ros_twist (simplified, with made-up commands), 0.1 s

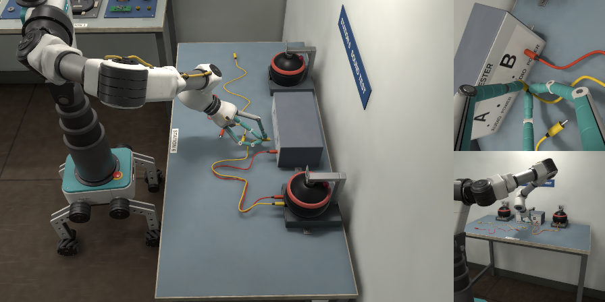R 657 -293 46, 72 -11 -69, -68 10 -72, 9, tips 0 -18 199, 7 2 197, -7 2 197. Base. Camera 443 -1214 1128, 7 63 -77, 99 -11 0

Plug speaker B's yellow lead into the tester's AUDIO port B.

twist: {linear: {x: 0.016, y: -0.001, z: 0.001}, angular: {x: 0.00, y: 0.00, z: 0.00}}
gripper: {position: 0.005}
thumb: {thumb_x: 0.000, thumb_y: 0.000, thumb_z: 0.000}
index: {index_x: 0.000, index_y: 0.000, index_z: 0.000}
middle: {middle_x: 0.000, middle_y: 0.000, middle_z: 0.000}
cmd_vel: {linear: {x: 0.000, y: 0.000}, angular: {z: 0.00}}
